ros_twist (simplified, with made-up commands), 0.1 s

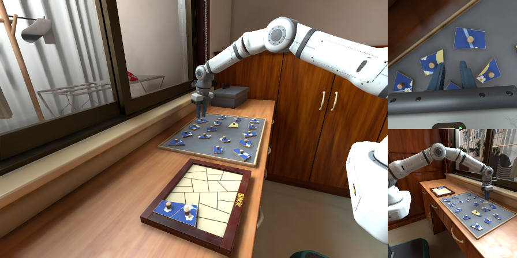R 790 -168 68, 14 -4 -99, -33 -94 -1, 26. Camera 289 633 369, 53 -76 -37, -83 -56 -3

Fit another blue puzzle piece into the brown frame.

twist: {linear: {x: 0.071, y: -0.129, z: -0.039}, angular: {x: -0.04, y: -0.01, z: -0.03}}
gripper: {position: 0.026}
